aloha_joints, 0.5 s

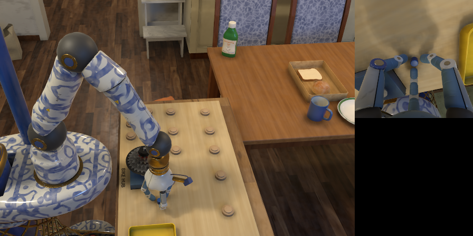R joints 19 21 -2 128 1 31 118, 389 -126 31, 0 -1 -100, -77 -64 0, 30, tips 0 -23 147, 20 12 146, -20 12 147. Torso joints 528. Base. Camera 353 -826 995, 9 75 -66, 99 -11 1
[0.326, 0.363, -0.041, 2.236, 0.019, 0.541, 2.062, 0.21, 0.000, -0.023, 0.147, 0.020, 0.012, 0.146, -0.020, 0.012, 0.147, 0.528, 0.000, 0.000, 0.000]

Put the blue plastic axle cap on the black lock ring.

[0.327, 0.362, -0.040, 2.238, 0.020, 0.539, 2.061, 0.14, 0.000, -0.017, 0.147, 0.015, 0.009, 0.146, -0.015, 0.009, 0.147, 0.528, 0.000, 0.000, 0.000]
